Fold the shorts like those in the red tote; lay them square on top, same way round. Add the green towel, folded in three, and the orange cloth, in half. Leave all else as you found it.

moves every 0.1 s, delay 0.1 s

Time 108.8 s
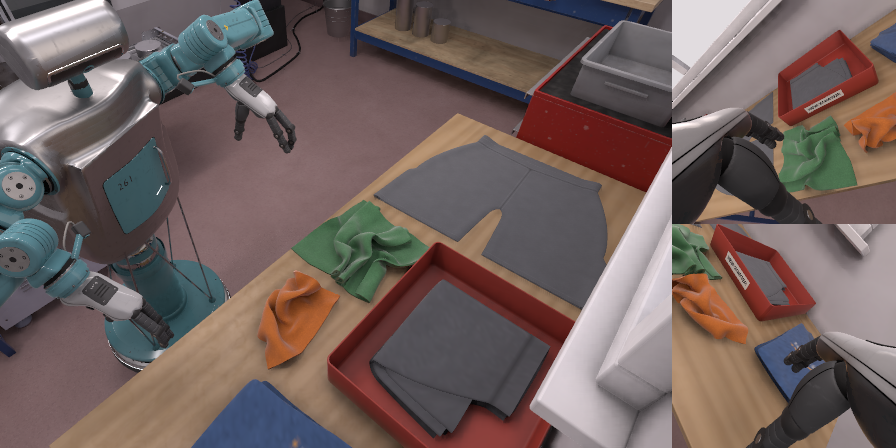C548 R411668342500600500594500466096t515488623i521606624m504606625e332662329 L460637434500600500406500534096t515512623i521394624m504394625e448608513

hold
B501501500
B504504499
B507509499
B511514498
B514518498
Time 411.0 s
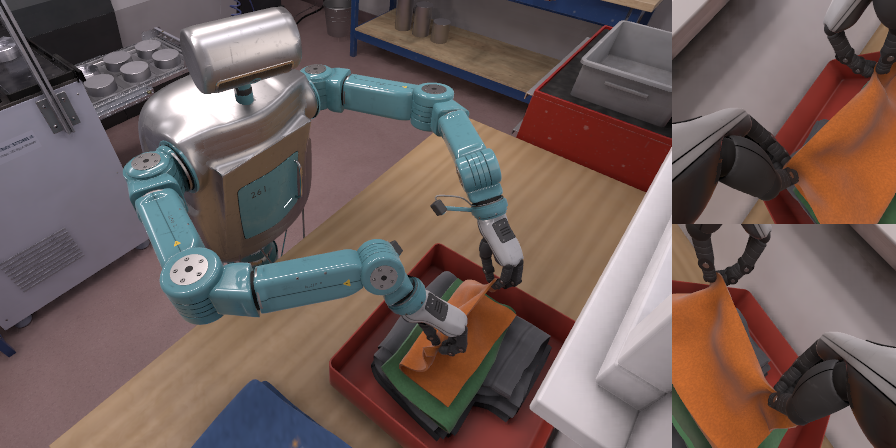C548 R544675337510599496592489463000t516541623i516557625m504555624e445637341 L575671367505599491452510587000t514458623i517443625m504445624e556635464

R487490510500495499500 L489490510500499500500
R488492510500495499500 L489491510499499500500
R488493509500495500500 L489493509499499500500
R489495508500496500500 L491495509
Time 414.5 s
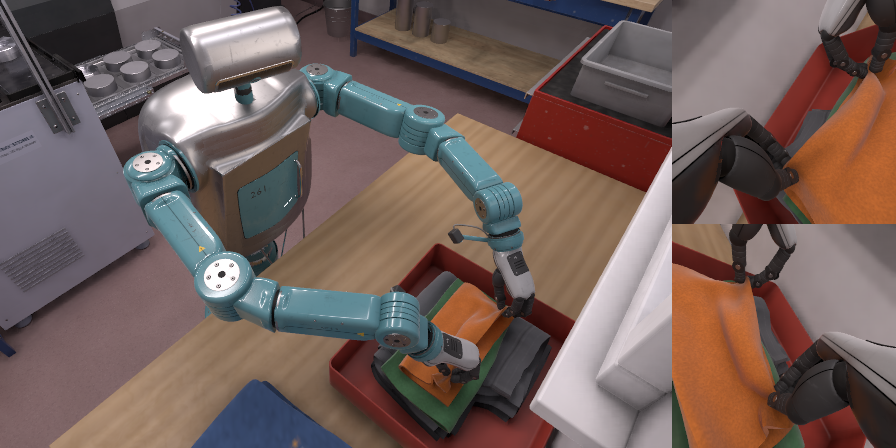C548 R552691329507600499599493485000t517541623i516557625m504555624e454646347 L584686360503600494459506591000t515458623i517443625m504445624e550643453

R501501498 L501501500
R502503497 L502502499
R503504497 L502503498
R503504497 L502504498
R503503497 L502504499
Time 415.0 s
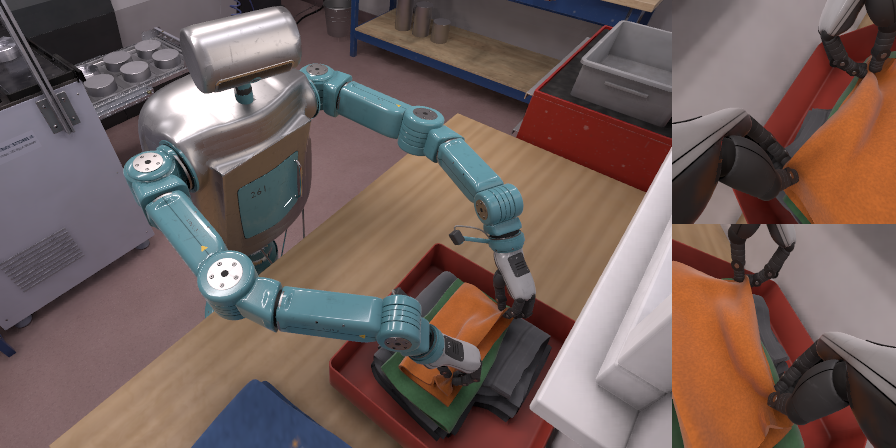C548 R552692328507600499599493485000t517541623i516557625m504555624e456647348 L584687359503600494459506591000t515458623i517443625m504445624e549644452

R503503497 L502503499
hold
hold
L500500500
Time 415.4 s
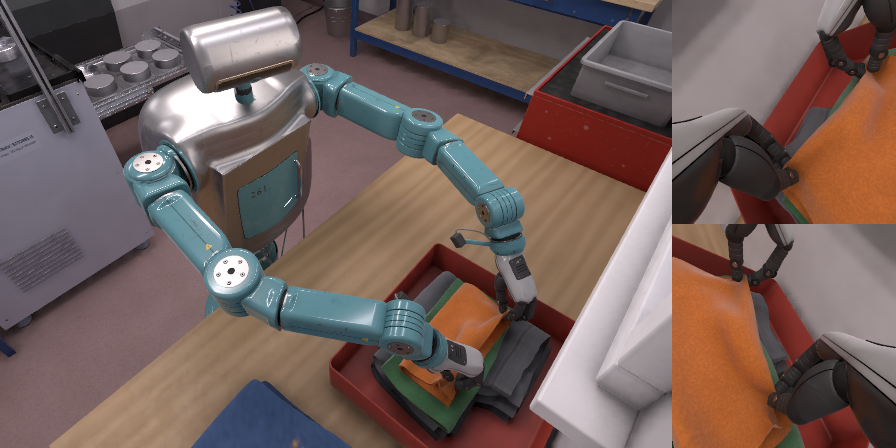C548 R554694327507600499599493485000t517541623i516557625m504555624e457647350 L585688359503600494459506591000t515458623i517443625m504445624e548644451

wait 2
R501500499t502522490i504481492m500493497 L501500499t504478490i502517493m501506497
R502500499t500511496i504487496m500498499 L501499498t502490496i502510496m500502499
R503499499t498496500i502501499m500505500 L501499497t501505501i502499500m500495501
R504499500t496494502i499502500m500504501 L501499497t500508501i503497500m500496501
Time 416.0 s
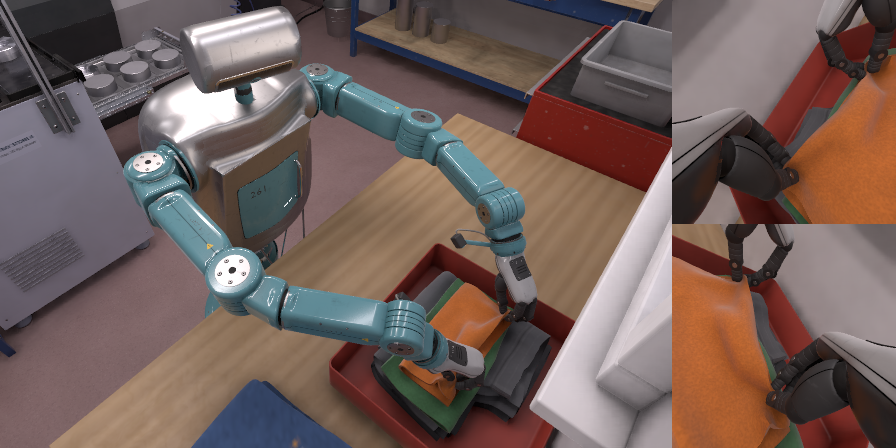C548 R554694327507600499599493485000t519541623i523557626m504555625e458647350 L585688358503600494459506591000t515458623i518443625m504444624e548644450

R504499500t496487502i499508500m500509501 L501499497t500514502i503492501m500491501
R504499500t497491502i500505501m500504501 L501499497t500509502i502495501m500497501
R503499500t499491500i500508500m500507500 L502500497t500509500i501493500m500494500
R503500500t500499500i500501500m500500499 L502500497t500501500i500499500m500499500
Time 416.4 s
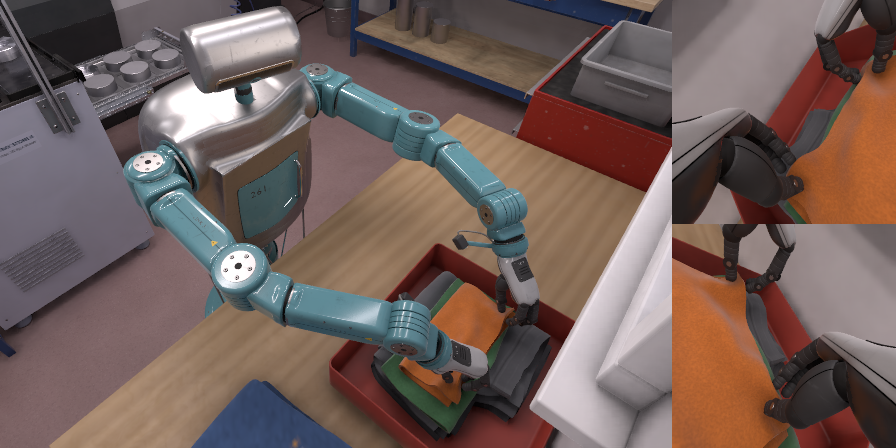C548 R555693326507600499599493485017t515531625i521563626m504563626e460647353 L586688357503600494459506591018t515470625i521437626m504437625e546644448

R503500499t501495500i500505500m500505500 L501499497t500505500i500494500m500494500
R504499499t500499500i500501500m500501500 L501499497t500501500i500498500m500498500
R504499500t500494500i500506500m500507500 L501499496t500507500i500493500m500493500
R503499500t500499500i500501500m500501500 L502499497t500501500i500499500m500499500
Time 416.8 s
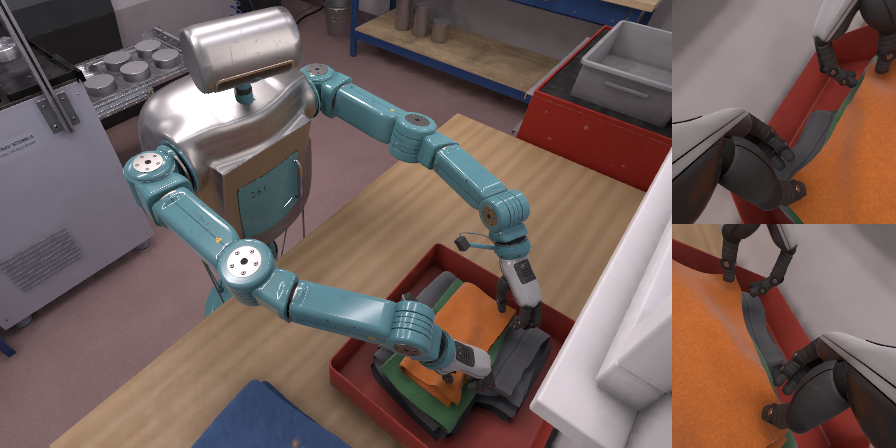C548 R557693326507600499599493485025t515526625i521567626m504567625e463646355 L586688356503600494459506591026t515474625i521432626m504432625e543643445

R502494500t500494500i500506500m500506500 L501495498t500506500i500494500m500494500
R501489500t500499500i500501500m500501500 L501490499t500501500i500499500m500499500
R500485500t500494500i500506500m500507500 L500486500t500507500i500493500m500493500
R499484500t500499500i500501500m500501500 L499486501t500501500i500499500m500499500
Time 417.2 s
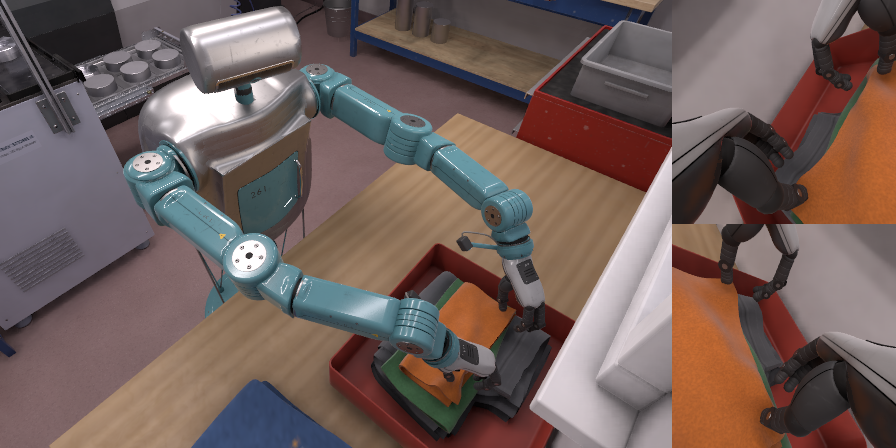C548 R558691326507600499599493485034t515522625i521572626m504571625e465645356 L587686355503600494459507591035t515478625i521428626m504428625e540641442

R497482500500503500500t500494500i500506500m500506500 L500484504500498500500t500506500i500494500m500494500
R494481501500506500500t500499500i500501500m500501500 L500482508500495500500t500501500i500499500m500499500
R488478503500508499500t500494500i500506500m500506500 L498480514499494500500t500507500i500494500m500494500e526491530
R483477504500508499500t500499500i500501500m500501500e473485476 L497480520499494500500t500502500i500499500m500499500e528489535
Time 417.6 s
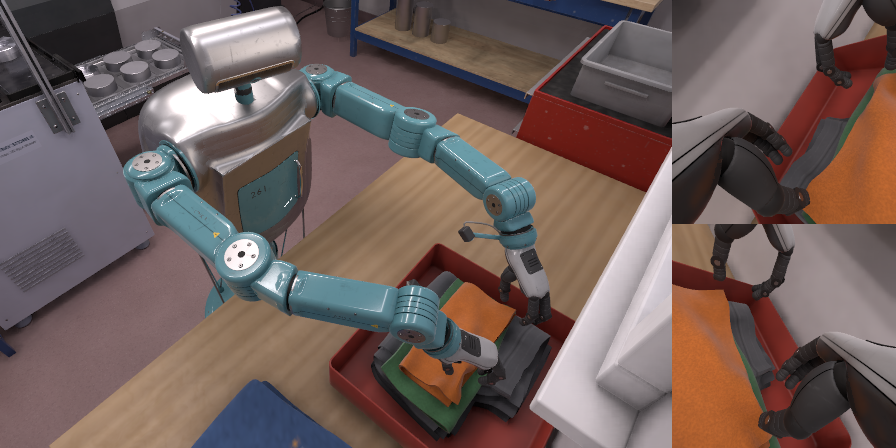C548 R556683326507600498598493481042t515518625i521576626m504576625e462642353 L587679357504600494456507590044t515482625i521423626m504423626e544639446

R479477505500508500500t500493500i500506500m500506500 L496480526500494500500t500507500i500494500m500494500
R477478506500508500500t500498500i500501500m500501500 L495480528500494500500t501501500i500499500m500499500
R476480506500508500500t500493500i500506500m500506500 L494481527500495500500t501506500i500494500m500494500
R475481505500507500500t501499500i500501500m500501500 L493483526500495500500t500502500i500498500m500498500
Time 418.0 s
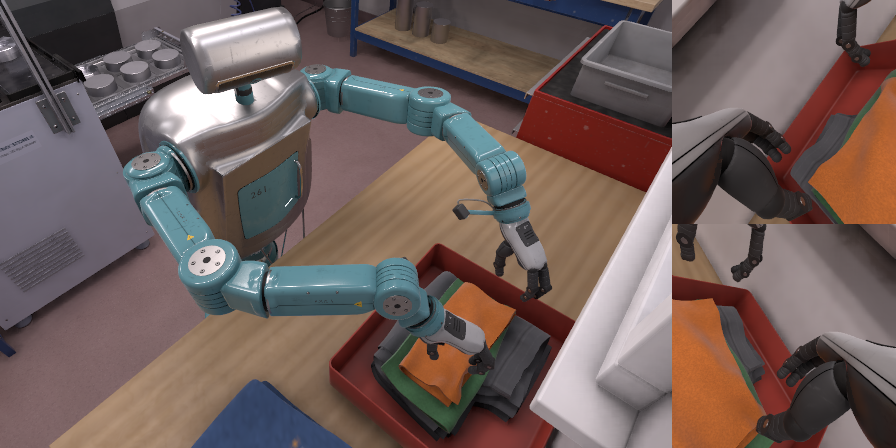C548 R548674328508600497595492469051t515514625i521580626m504580625e450636344 L585670366505600494448508585054t515487625i522419626m504419626e554634460

R476483505501507500500t501494500i500506500m500506500 L492486525500495500500t500507500i500493500m500493500
R476485506501507500500t500498500i500502500m500502500 L492488524500495501500t500502500i500498500m500498500
R475486507500507500500t500492500i500507500m500507500 L490489524500496501500t500507500i500493500m500493500
R474487507500507500500t500497500i500502500m500502500 L489490524500496500500t500503500i500497500m500497500e506492524
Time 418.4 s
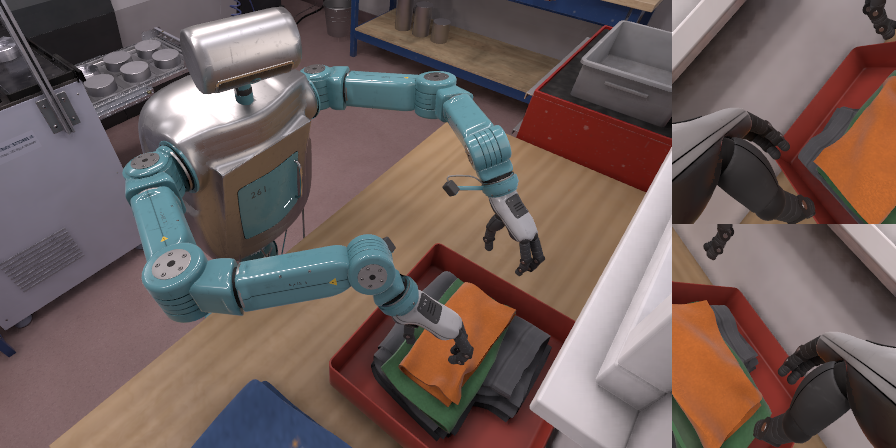C548 R538666331508600496591491459060t515510625i521585626m504585625e440631339 L583664377506600493442509581064t515492625i522414626m504414626e559631472

R473488508500507501500t500493500i500507500m500507500 L487490525500496500500t500508500i499492500m500492500e505492524
R471489508501507501500i500504500m500504500 L486491526501496501500t500504500i499497500m500497500e504493523
R470489508501507501500t500491500i500509500m500509500e477490495 L485491527501496501500t500508500i500493500m500492500e503493522
R468491508500507501500t500496500i500504500m500504500 L484493527501496501500t500504500i500497500m500496500
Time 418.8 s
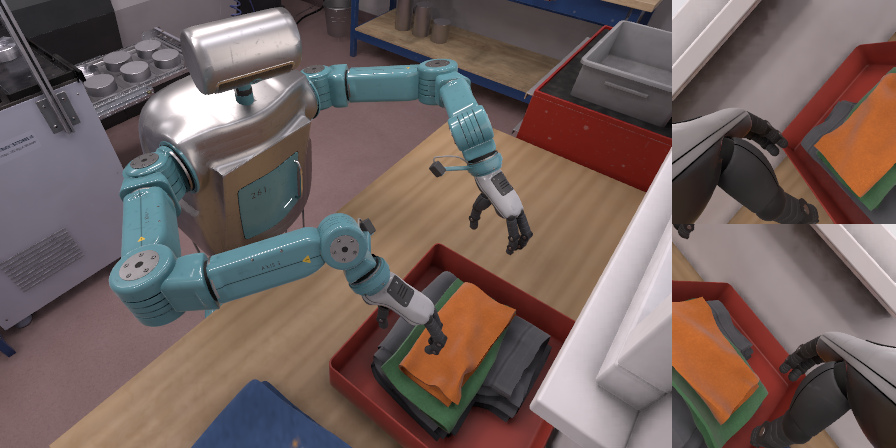C548 R527661334508600495586491450072t515503625i521591626m504591626e431628336 L578660388506600493438509578076t515499625i521407626m504407626e562628482

R467492510500507500500t500492499i500508499m500508499 L483493527500496500500t500508499i500492499m500491499
R468495509500507500500t500490498i500510499m500511500 L484496526500496500500t500510498i500490498m500490499
R480496505t500490498 L490498516
L496500506501499501500
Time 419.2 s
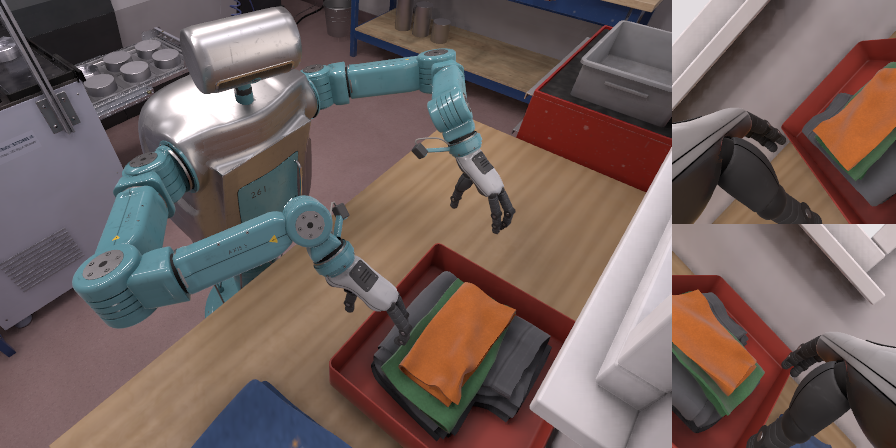C548 R513658338508600494581490442091t515494624i521600625m504600625e420626334 L571657399507600494433509574093t515507624i521399625m504398625e563627492

R500500500501500501500i500502500 Li500499500
hold
hold
hold
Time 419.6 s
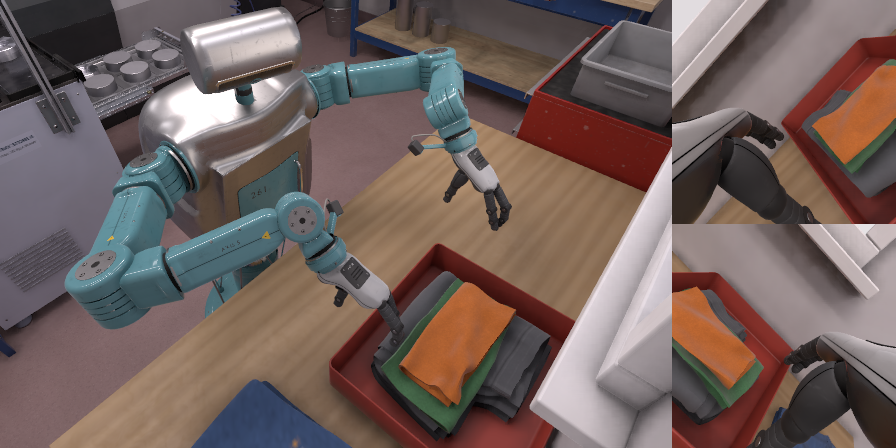C548 R512657339507600495580491440096t515488623i521606624m504606626e419626334 L570657401506600494432508573096t515512623i521394624m504394625e563627493

hold
hold
hold
hold
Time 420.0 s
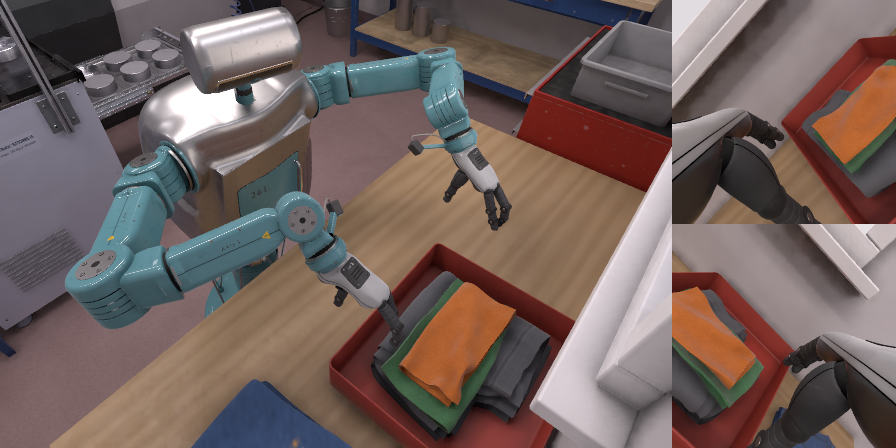C548 R512657339507600495580491441096t515488623i521604625m504606626e419626334 L570657401506600495432508573096t515512623i521394624m504394625e563627492

hold
hold
hold
hold
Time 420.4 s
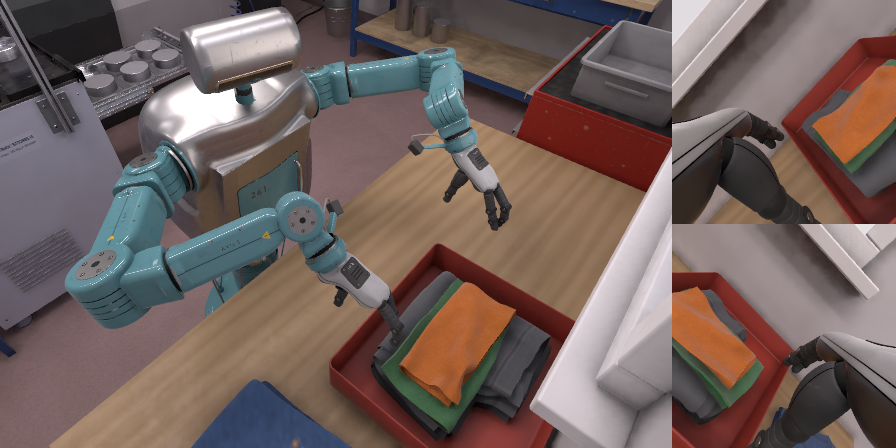C548 R512657339507600495580491441096t515488623i521604625m504606626e419626334 L570657401506600495432508573096t515512623i521394624m504394625e563627492

hold
hold
hold
hold
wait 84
done
